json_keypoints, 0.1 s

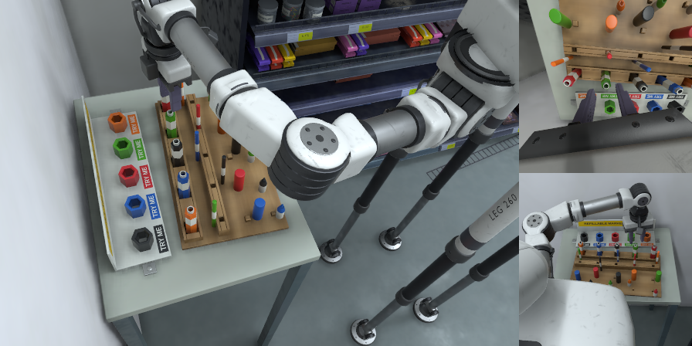R 722 -228 135, -1 1 -100, -29 96 1, 36. Base. Camera 787 392 776, -25 -52 -82, -95 28 11
{"arm": {"points": [722.6, -229.2, 254.5, 729.9, -254.8, 134.1, 713.5, -200.9, 134.9]}, "base": [0.0, 0.0, 0.000]}

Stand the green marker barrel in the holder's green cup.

{"arm": {"points": [725.5, -228.8, 244.9, 734.2, -255.1, 124.8, 717.4, -201.4, 125.0]}, "base": [-0.1, 0.0, 0.000]}
